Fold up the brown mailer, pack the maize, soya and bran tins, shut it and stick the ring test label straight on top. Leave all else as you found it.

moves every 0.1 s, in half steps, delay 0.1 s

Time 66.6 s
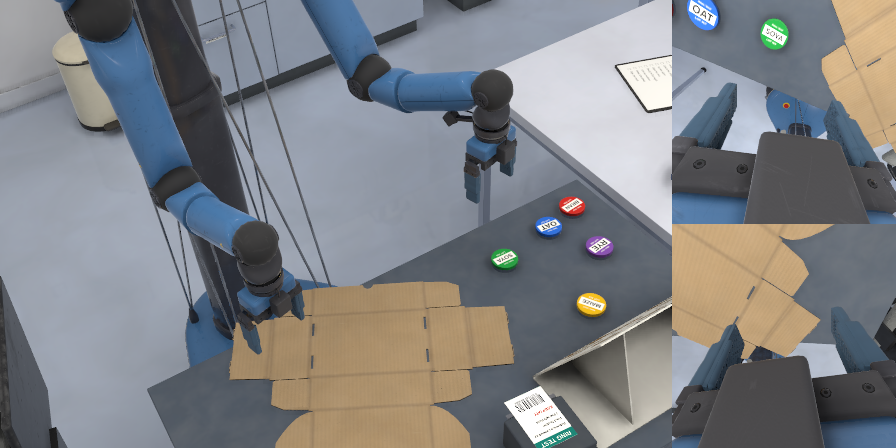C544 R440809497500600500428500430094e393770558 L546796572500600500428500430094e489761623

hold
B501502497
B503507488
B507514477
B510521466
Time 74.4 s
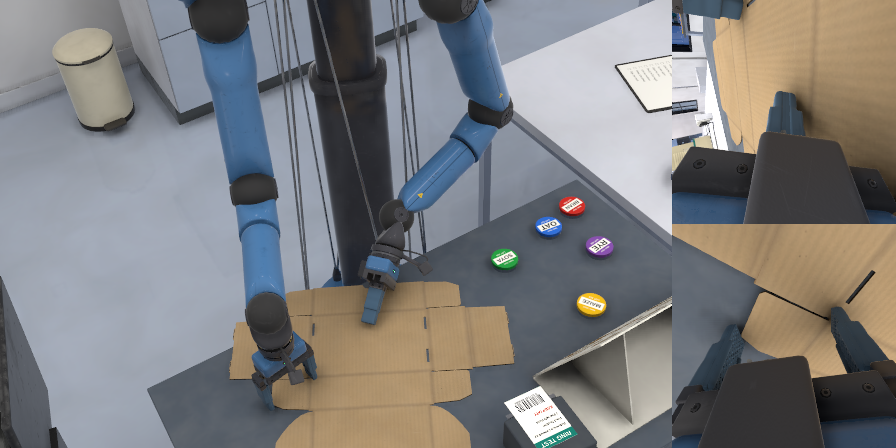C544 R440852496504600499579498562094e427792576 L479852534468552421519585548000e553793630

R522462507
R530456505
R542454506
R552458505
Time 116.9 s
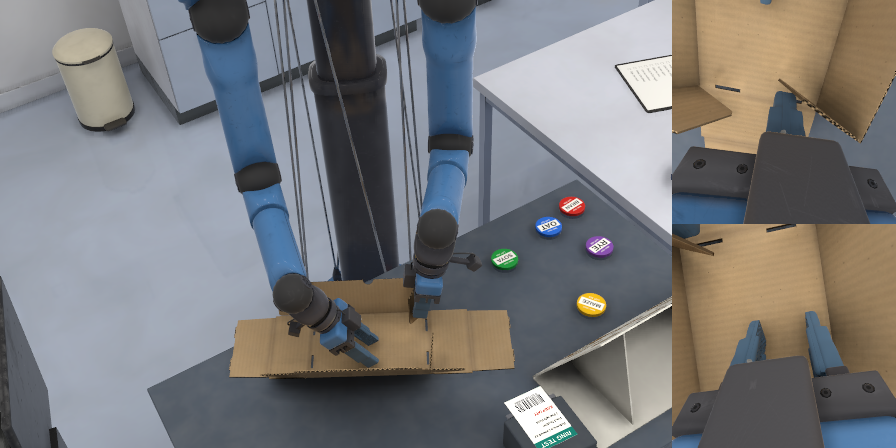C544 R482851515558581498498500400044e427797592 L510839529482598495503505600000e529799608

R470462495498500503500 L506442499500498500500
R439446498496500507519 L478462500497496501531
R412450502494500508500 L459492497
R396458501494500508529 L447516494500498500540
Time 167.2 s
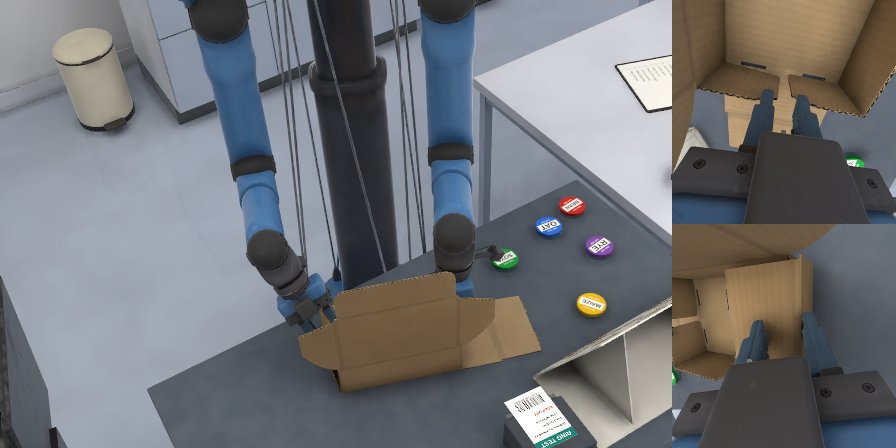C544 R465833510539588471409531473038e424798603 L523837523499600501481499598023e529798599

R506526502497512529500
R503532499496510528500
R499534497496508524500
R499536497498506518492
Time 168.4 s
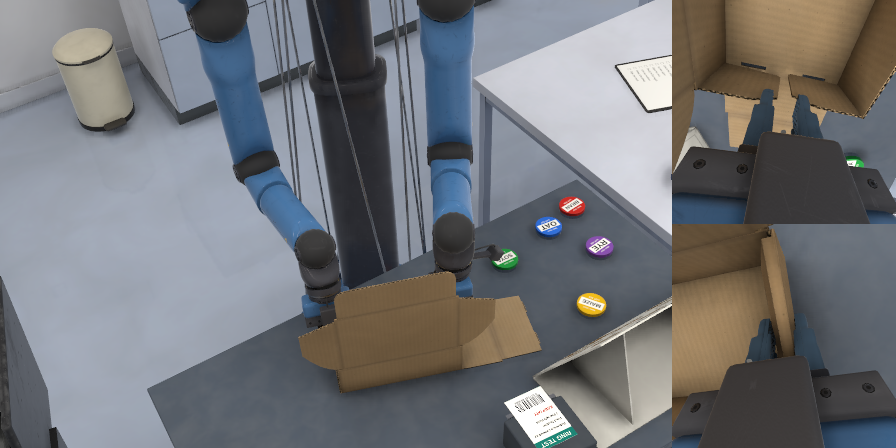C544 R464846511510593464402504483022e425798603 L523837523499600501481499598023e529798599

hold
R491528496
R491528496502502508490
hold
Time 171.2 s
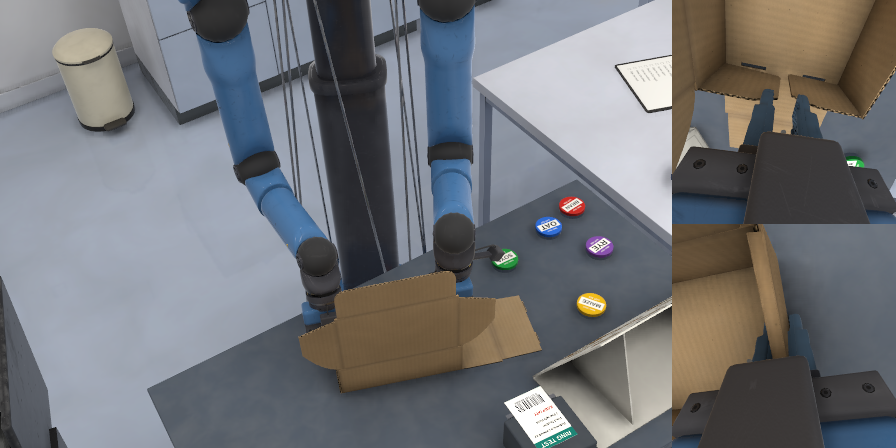C544 R463851510506593463401500483013e425798602 L523837523499600501481499598023e529798599

R502538497
R502540497
hold
hold
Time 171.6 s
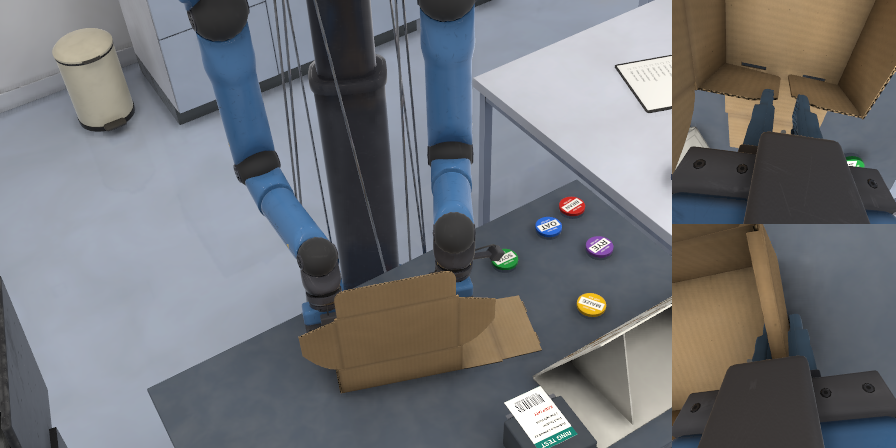C544 R463851510506593463401500483013e425798602 L523837523499600500481499598023e529798599

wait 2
R502532497
R503526495
R503520495
R503516495 L503532502
R503514495 L503522502
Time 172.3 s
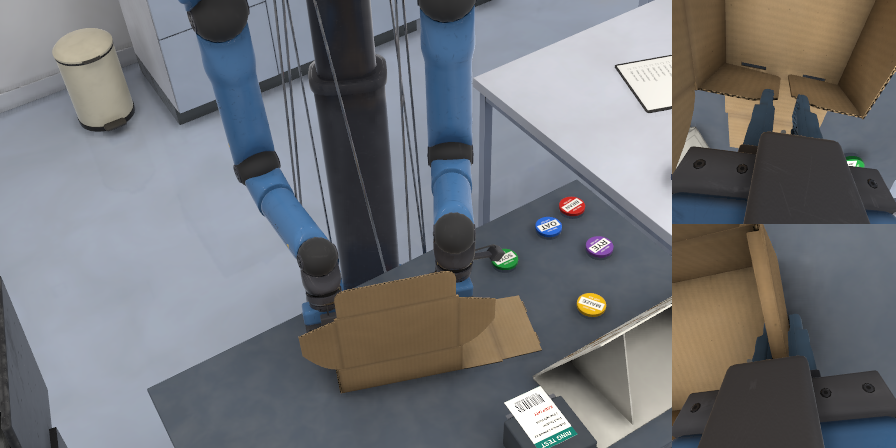C544 R463851510506593463401500483013e425798602 L523837523499600501481499598023e529798599

L503508502
L503492502498502499500
L506478502493498500509
L527476496492478502500
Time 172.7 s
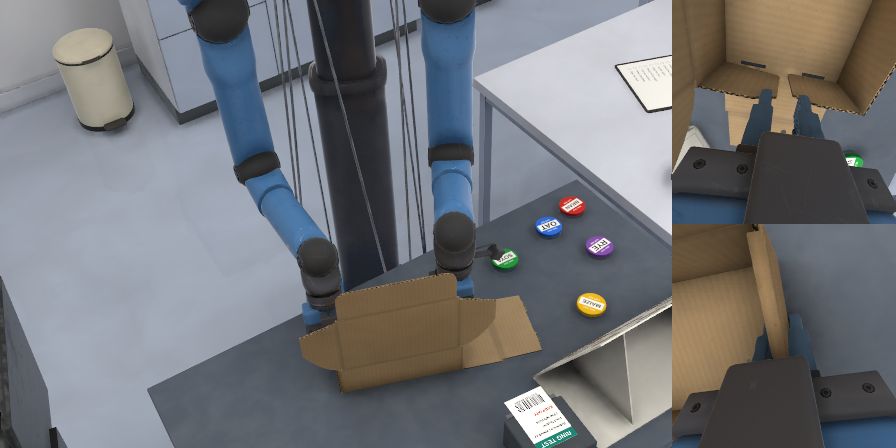C544 R463851509506593463401500483013e425798603 L523835524499600500481500598026e529798600

L549484491493454503521
L557504494498440503500
L556518499501434503517
L551524502501430503500
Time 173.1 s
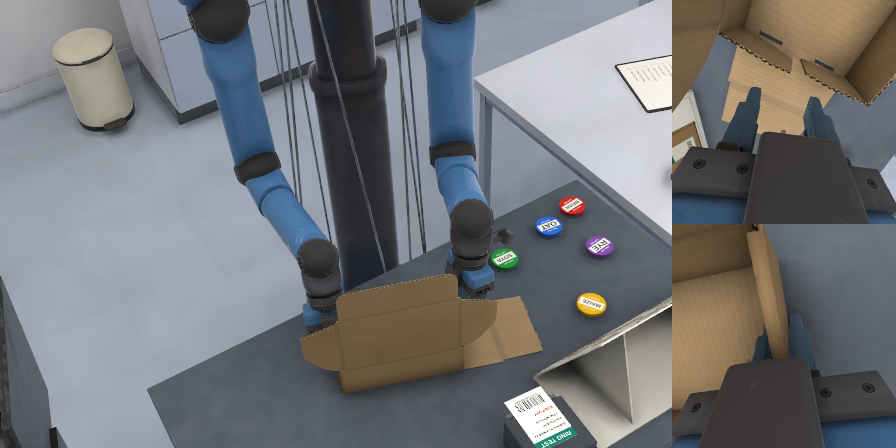C544 R463851509506593463401500483013e425798602 L534833523498600496448503585054e530798602

L547522509503430502512
L546522511505430503500
L546522511505430503504
L546522511507430504500
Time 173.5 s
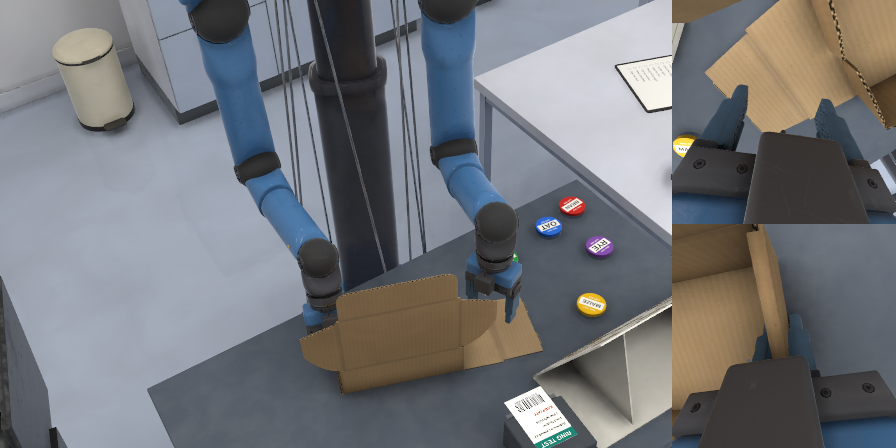C544 R463851509506593463401500483013e425798602 L544838525497600496411499546077e531798603

L546522511507430504500
L546520511505432503500
L541520510505436503500
L526514505503460502500
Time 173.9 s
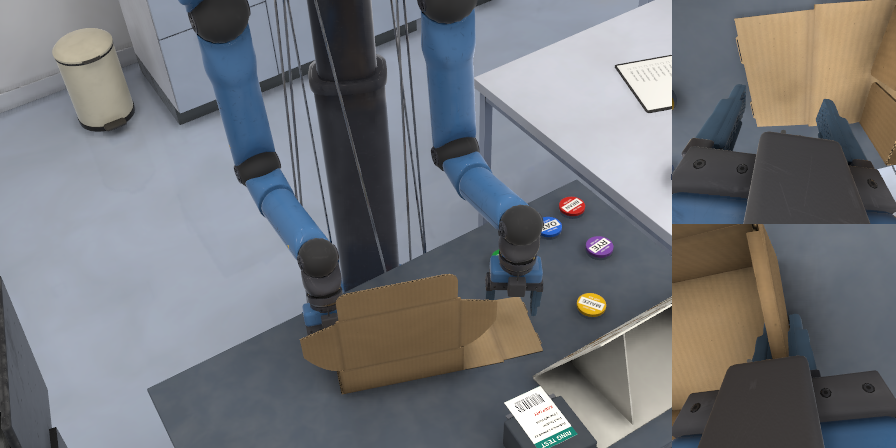C544 R463851509506593463401500483013e425798602 L554842529495600499400494494077e532798603

hold
hold
hold
hold
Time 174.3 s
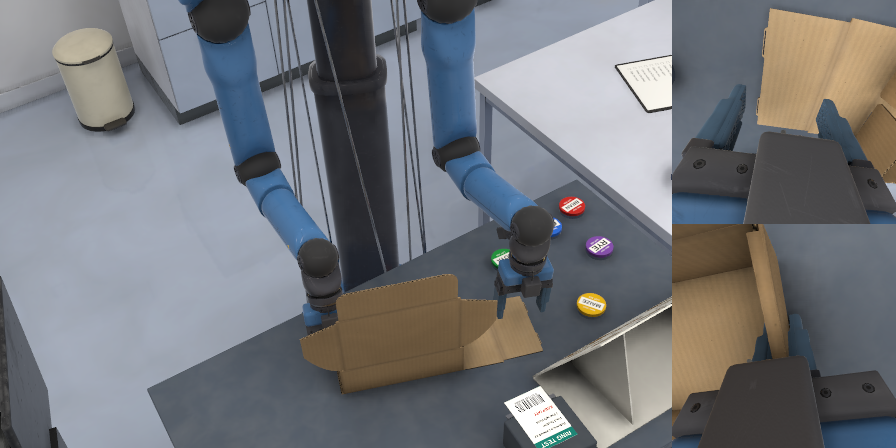C544 R464851509506593463401500483013e425798602 L556843529494600499402494483077e532798603

hold
L499502497
hold
L499502497
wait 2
L501536496
L499566494
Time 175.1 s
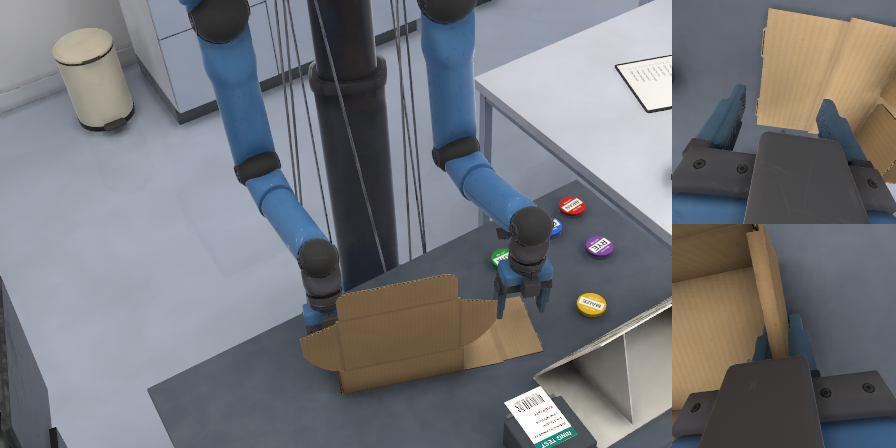C544 R464851509506593463401500483013e425798602 L556846529494600499402494483077e532798603

L495558497
L492532497
L489514495
L486510496
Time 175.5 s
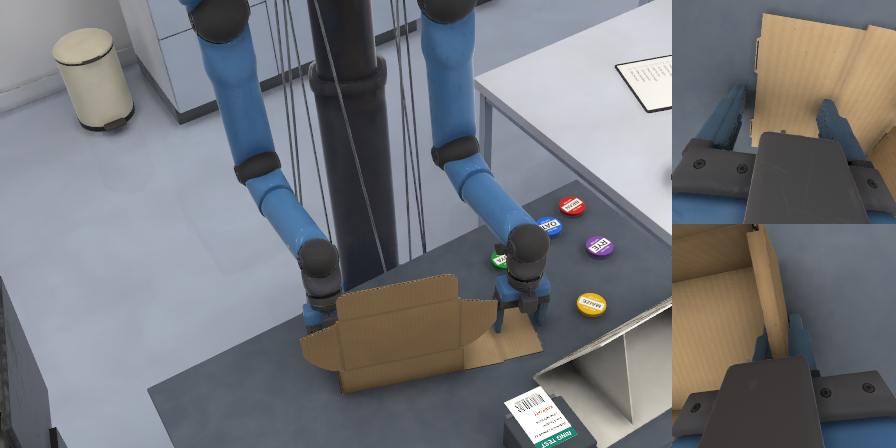C544 R464851509506593463401500483013e425798602 L555854528495600499402495483078e531798604

L482510495
L479508496
hold
L488508497
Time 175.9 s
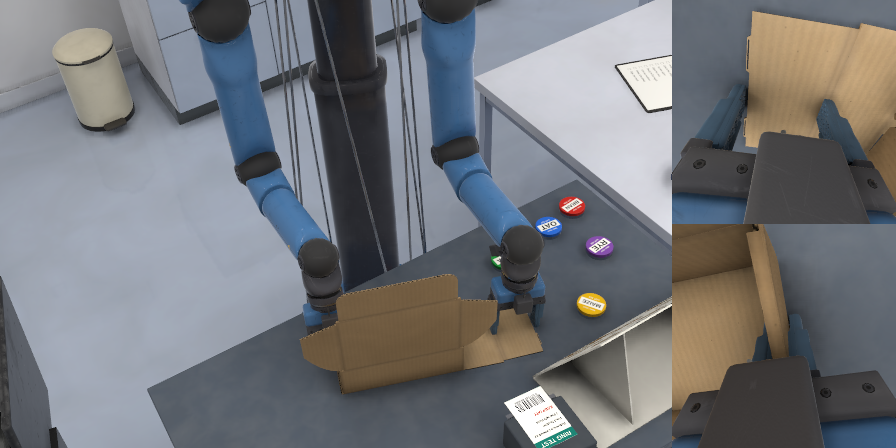C544 R464851509506593463401500483013e425798602 L553854528497600499401497483077e531798604

hold
hold
L492506497499498502500
L492502497499498497500
L492498497502500489500
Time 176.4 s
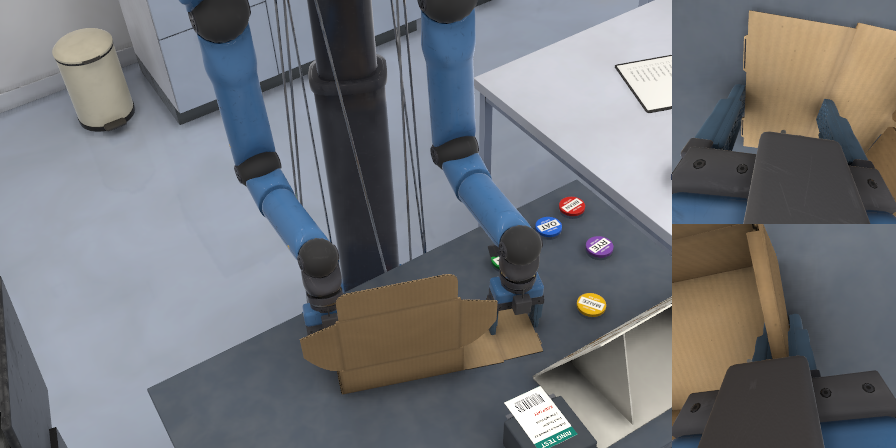C544 R464851509506593463401500483013e425798602 L553854528498600499401498483077e531798604

L491492496504500479500
L488486497505500474500
L486482496503500478500
L483474496501500491500
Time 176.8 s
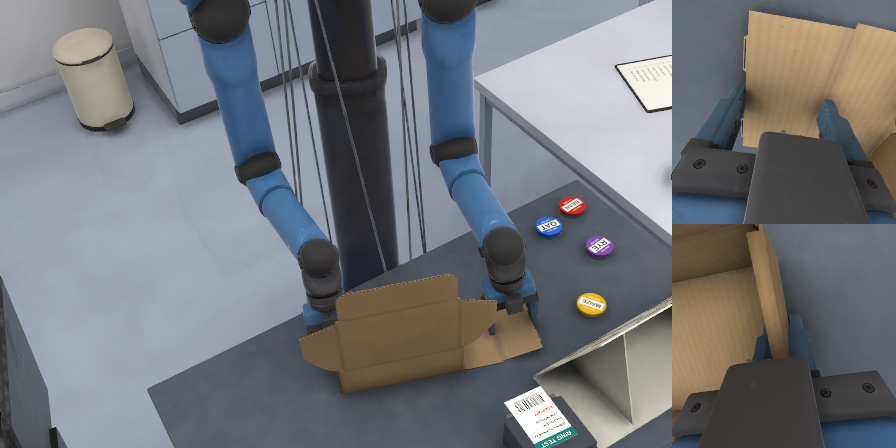C544 R463851509506593463401499483013e425798602 L552851528515599502403515483078e530798605

L477468495500500507500
L473464494498500521500
L468464494496500528500
L464466493496500528500
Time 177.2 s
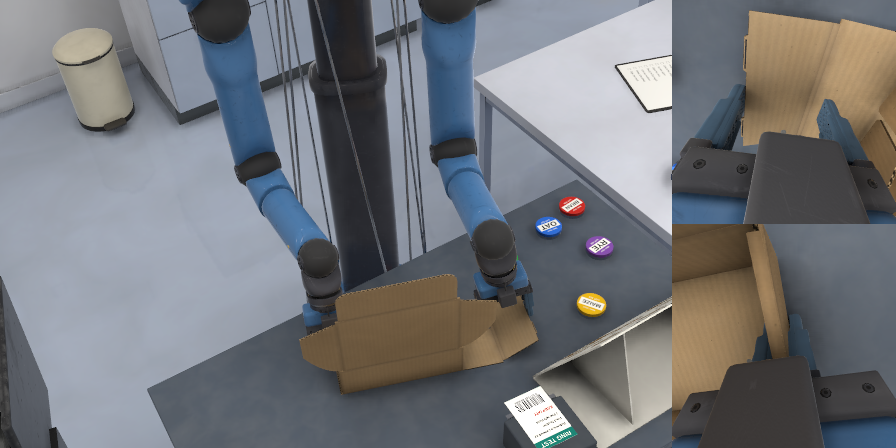C544 R463851509506593463401499483013e425798602 L549843527510599501402510483078e530798604

L459470492497502527500
L458480491498502518500
L464490493500500512500
L492506497
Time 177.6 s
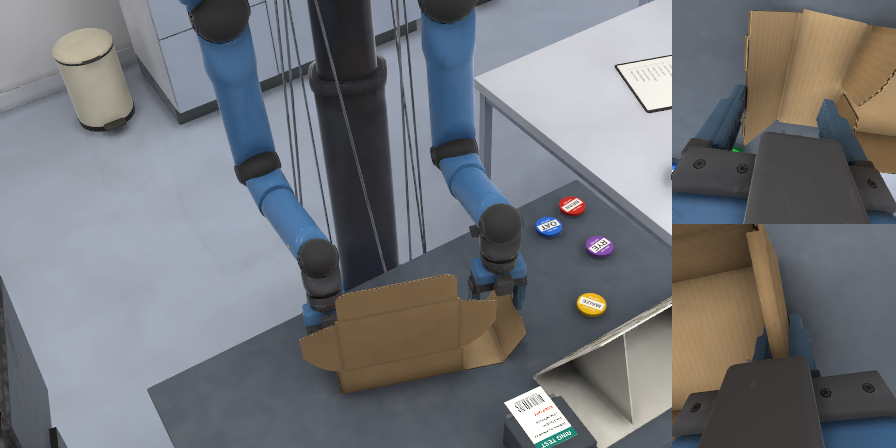C544 R463851509506593463401499483013e425798602 L542836526497600499402497483077e531798602

L522524503
L536534504
R502514501 L536536504499500504484
L541528503500500507500
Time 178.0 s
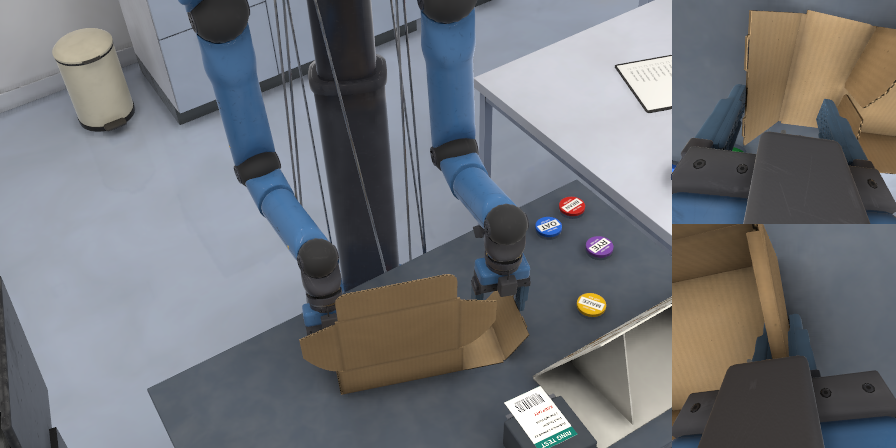C544 R463851509506593463401500483013e425798602 L547840527496600499402496483077e531798603

L547514502500500512461
L542504499498500513500
L531500496497500515460
L527498496499500516461
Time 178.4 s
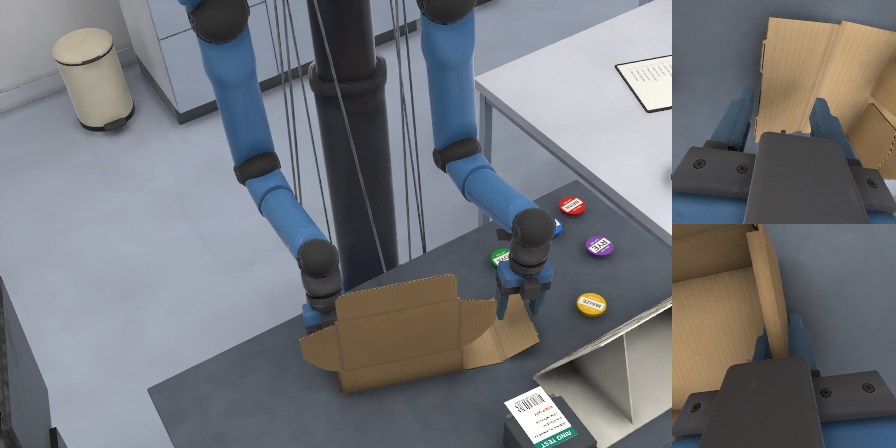C544 R463851509506593463401500483013e425798602 L556843527487599498402487483046e533798600

L527498496498500518461
L535496497496500524500
L543494497494500527500
L529496495495500518500
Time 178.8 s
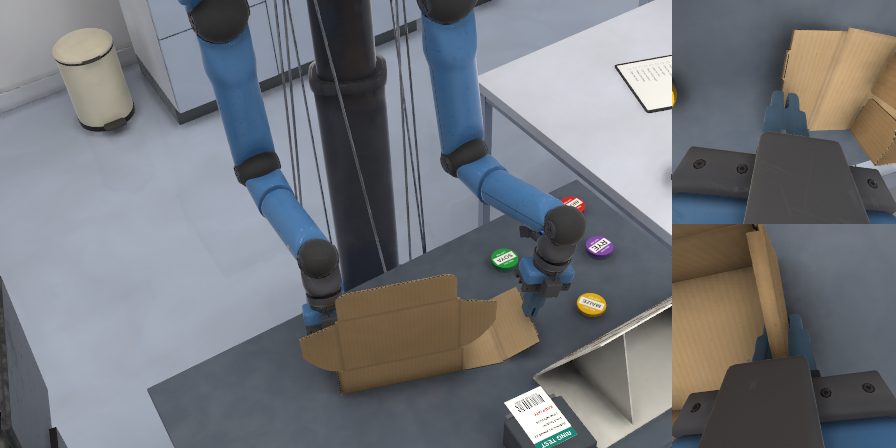C544 R463851509506593463401500483013e425798602 L563842527471596495406471484000e539797596

hold
hold
hold
L495528497
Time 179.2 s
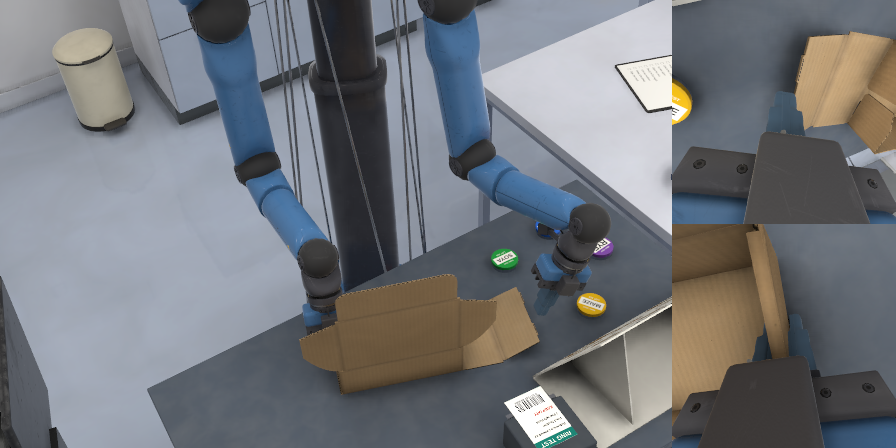C544 R463851509506593463401500483013e425798602 L565841527466594493408465484000e540797595

L489550495502498501500
L482538495501498506500
L476512493499500509500
L468486494498500511500
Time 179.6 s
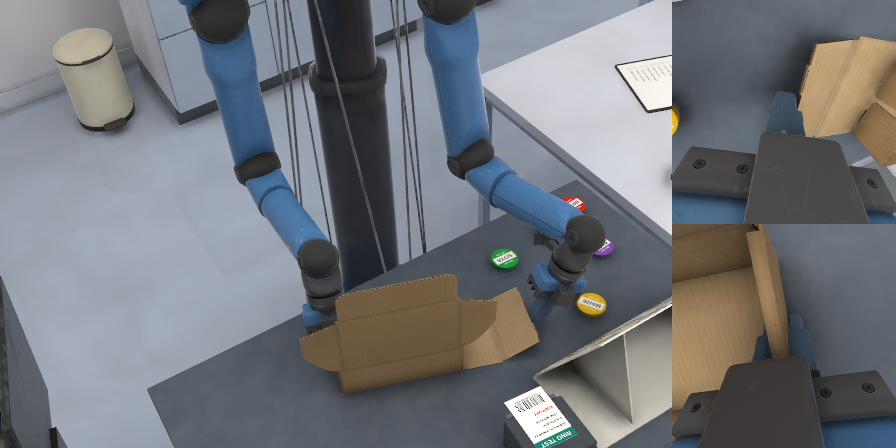C544 R463851509506593463401500483013e425798602 L562849526463593493409463484000e539797596

L461470494498500511500
L455466492499500509500
L451470491500500507519
L452478490501500503500
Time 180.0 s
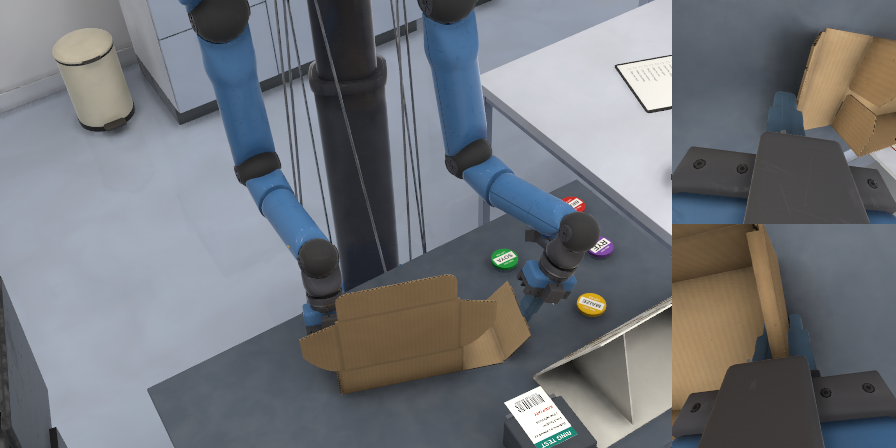C544 R463851509506593463401500483013e425798602 L554842525457590492411457484000e537797597

L456488490501500498532
L476502493499500497500
L497516498499500497500
L508522498
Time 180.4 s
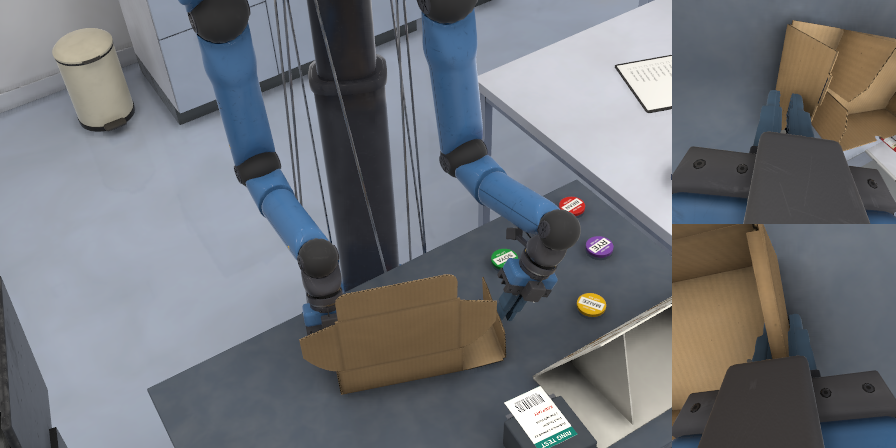C544 R463851509506593463401500483013e425798602 L547840524459591492411458484025e535798598

L510524499501500498500
L508526498
L506532499501500498500
L503536499501500496500
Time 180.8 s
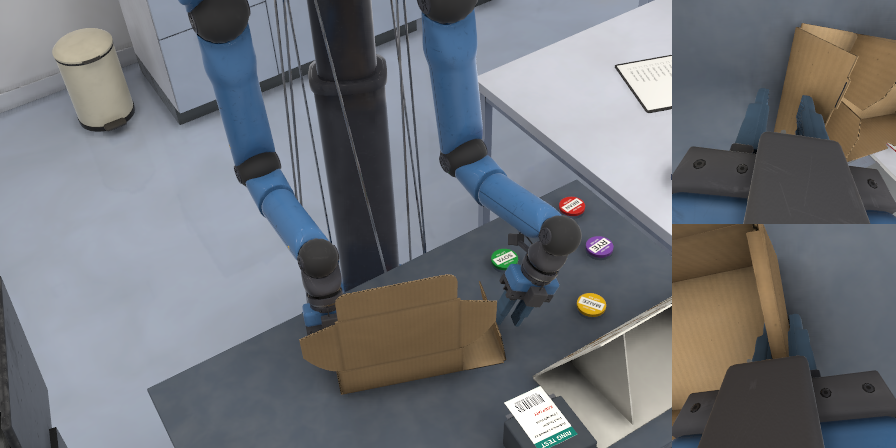C544 R463851509506593463401500483013e425798602 L549846524460591493410459484032e535798598

L503536499499500497508
L501522498501500503500
L499508497499500509512
L493496496493500517500
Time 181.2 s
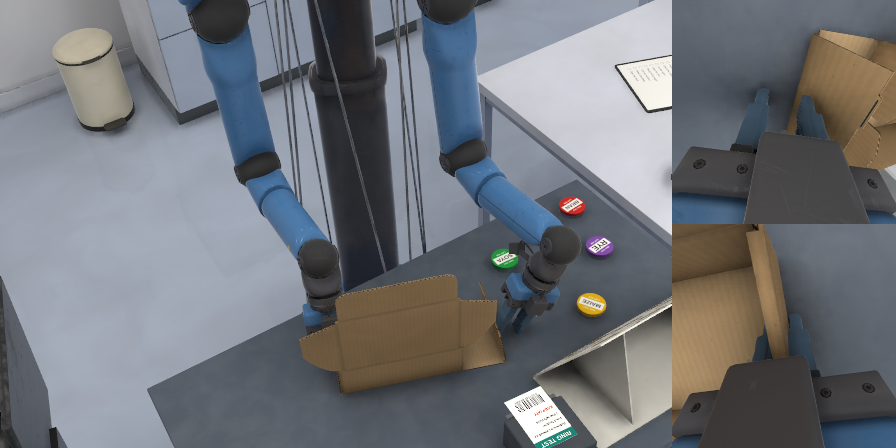C544 R463851509506593463401500483013e425798602 L550851524459591493411458484043e536798598

L489488495488500526504
L486484493486502532500
L484486492485502533503
L481488492487502534500
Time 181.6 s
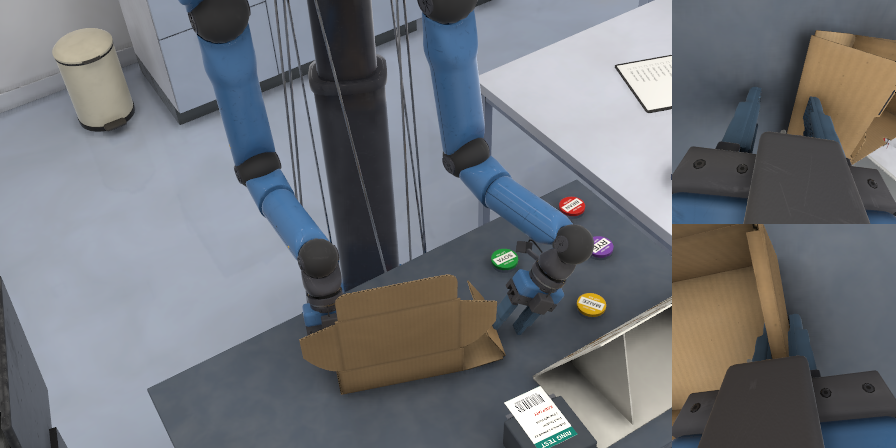C544 R463851509506593463401500483013e425798602 L547848523442580486421440489050e537797598

L481488492487502534500
L479488491487504534500
L477490492487504534500
L473488490486504532500
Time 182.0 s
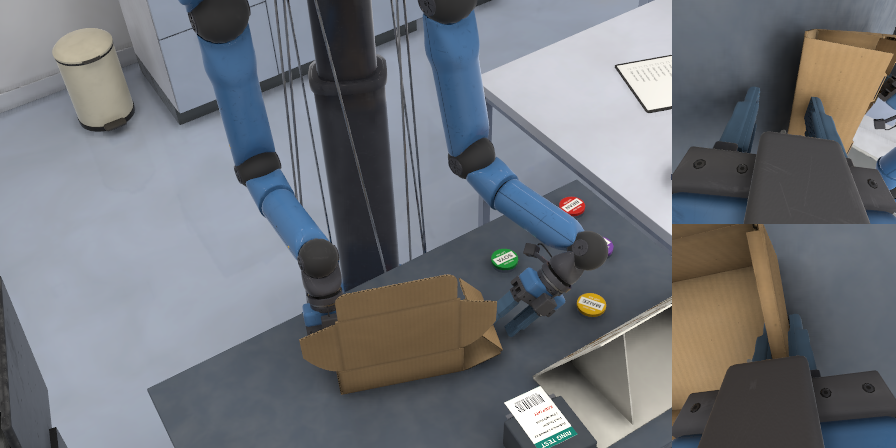C544 R463851509506593463401500483013e425798602 L544846522423560480439421498050e541797595

L472488489487504530500
L479494491492502519500
hold
hold
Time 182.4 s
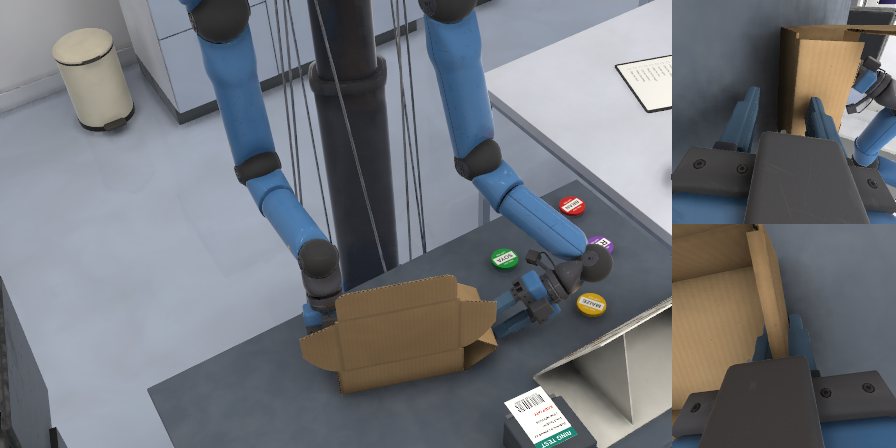C544 R463851509506593463401500484013e425798602 L540843521413544478454412506050e542796593

hold
L479492491497498498500
L463480487496498495503
R502514501501498498500 L463478487497498483500
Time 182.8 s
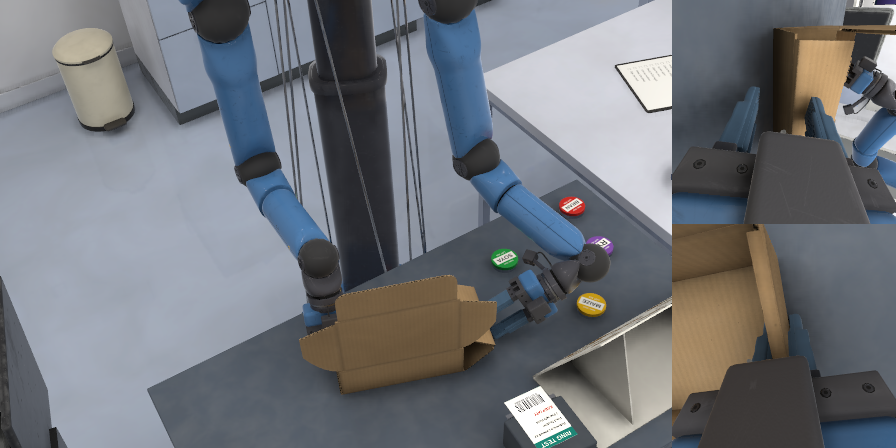C544 R463851509506593463401499484013e425798602 L536841520414545477453412507050e540797595

L469480489497496472500
L472484491496492466500
L474486492496492466494
L476488493496492469500
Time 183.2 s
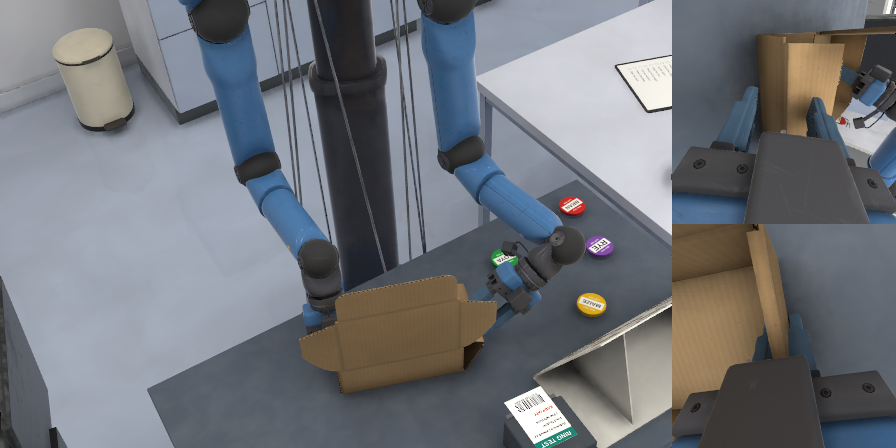C544 R463851509506593463401500484013e425798602 L530837518427563472433426507053e533798603

L476490493495490468491
L478492493495490468500
L478494493495492468496
L480496494495490468500
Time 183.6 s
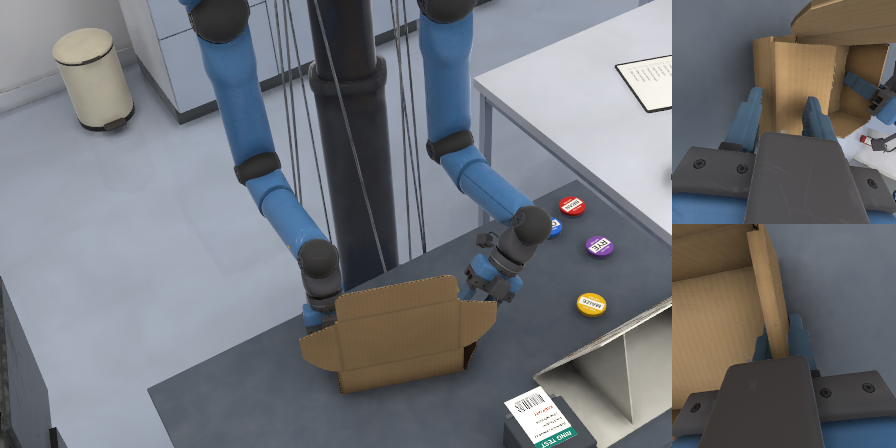C544 R463851509506593463401500484013e425798602 L525834517447577466417444504040e529798611

L482498498494490470500
L482498498496490469500
L481502500502488468500
L486510500505486467500
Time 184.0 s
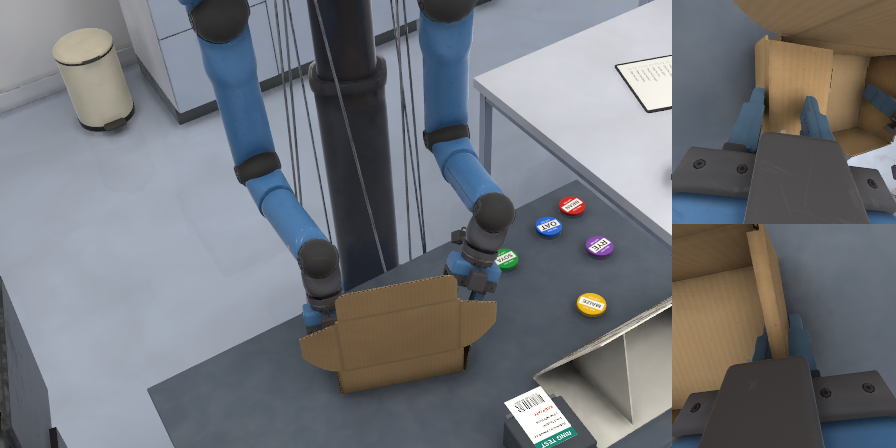C544 R463851509506593463401500484013e425798602 L521834517470587461406466497040e528798618

L490520501504488469497
L496528499504488469500
L500534500505488470500
L500534500504492476496
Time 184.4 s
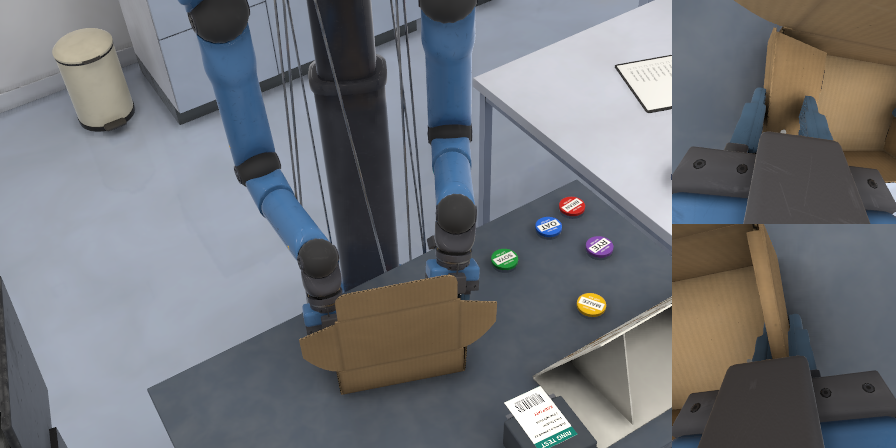C544 R463851509506593463401500484013e425798602 L520839518496592462401490487038e530798618

L500536500504494483491
L501538498502496489500
L499540497502498494494
L503538499
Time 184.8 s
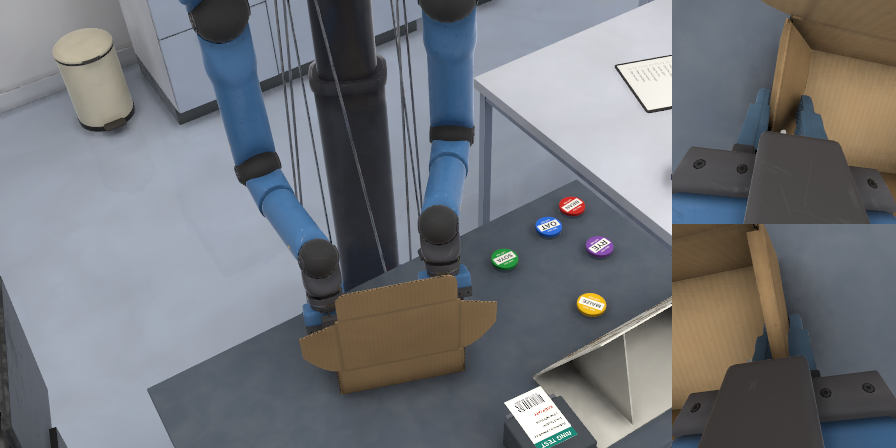C544 R463851509506593463401499484013e425798602 L521845518506593463401500483026e531798618

L503536499
L507528500
L510518499
L510512499
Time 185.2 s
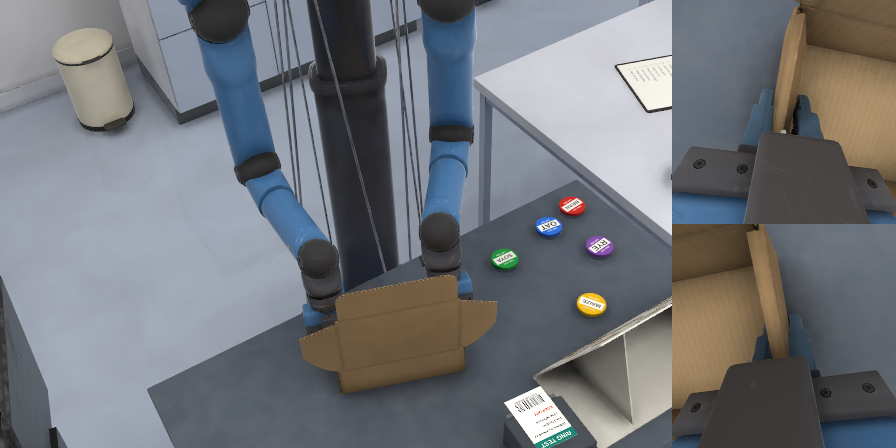C544 R463851509506593463401500483013e425798602 L522849518506593463401499483024e531798618

hold
hold
hold
hold
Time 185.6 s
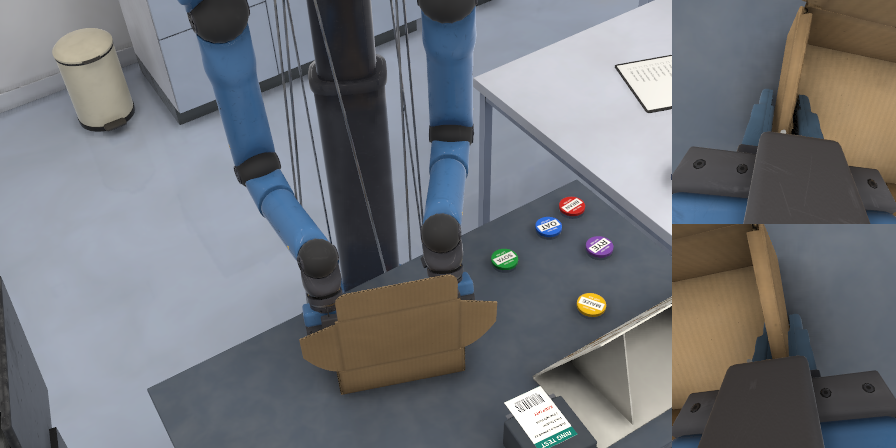C544 R463851509506593463401500483013e425798602 L522849518506593463401499483024e531798618

L503510499501500498497
L503518499500500500495
L504520498
L506522499
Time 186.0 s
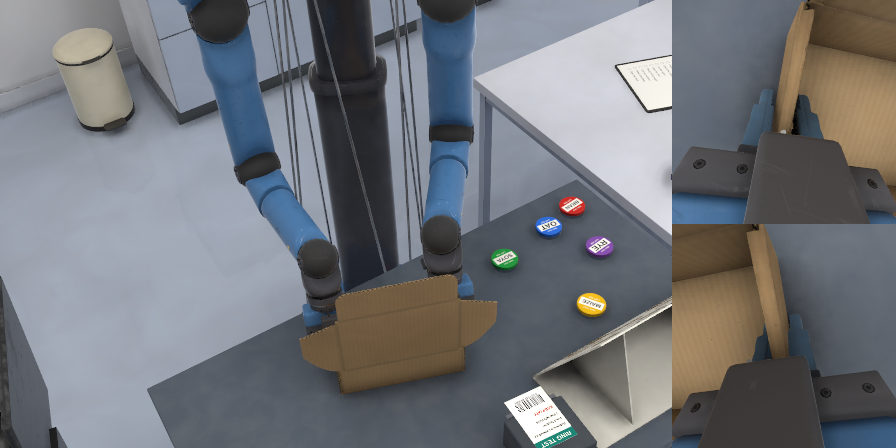C544 R463851509506593463401500483013e425798602 L522851518506593463401499483020e531798618

L506520499501500498490
L506520499500500500490
L503520499499502502492
L501520498500502500492
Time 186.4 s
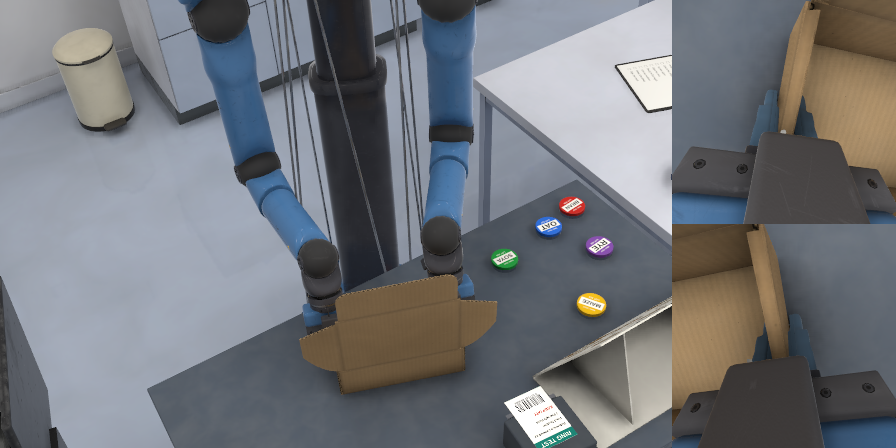C544 R463851509506593463401500483013e425798602 L522851518506593464402500483015e531798618

L501524498500502500493
L501528498
L501534498499500502493
L501538498499500502494
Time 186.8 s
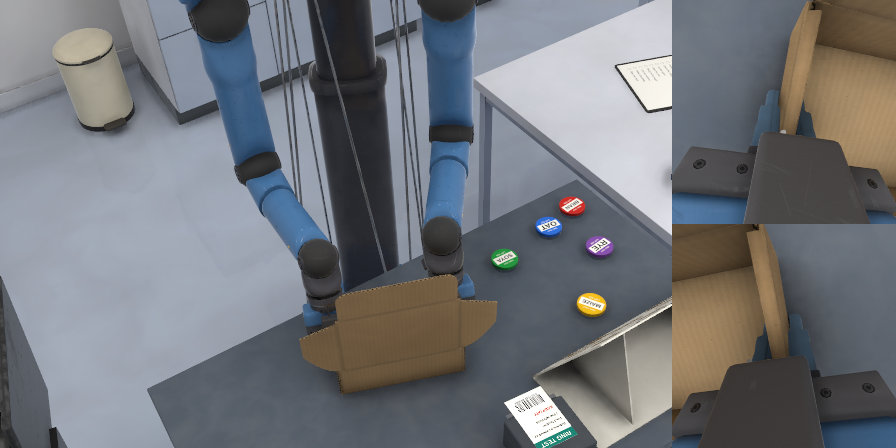C544 R463851509506593463401500483013e426798602 L523851518506593464401500483013e531798618

L501538498500500500494
hold
hold
hold
